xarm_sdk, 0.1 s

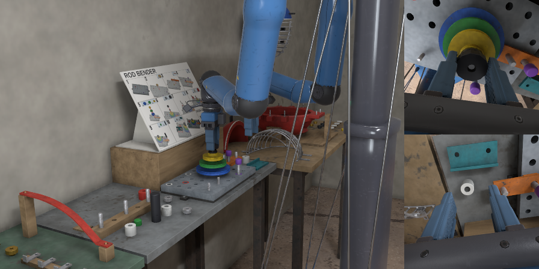R 413 -272 137, 0 0 -100, -11 99 0, 46. L 427 -29 135, 0 0 -100, 28 -96 0, 40. Base. Camera -472 1233 546, 58 -78 -23, -80 -59 -2
right.set_servo_cartesian([413.4, -272.1, 136.6, -180.0, -0.2, -173.9])
right.set_gripper_position(416)
left.set_servo_cartesian([427.0, -29.1, 134.6, 179.8, 0.1, 16.5])
left.set_gripper_position(358)
base.move(0.0, 0.0, 0.0)

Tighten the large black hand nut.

right.set_servo_cartesian([413.0, -271.9, 136.8, -180.0, -0.2, -173.9])
left.set_servo_cartesian([427.2, -29.1, 136.5, 179.8, 0.1, -10.0])
left.set_gripper_position(268)
base.move(0.1, -0.1, 0.0)
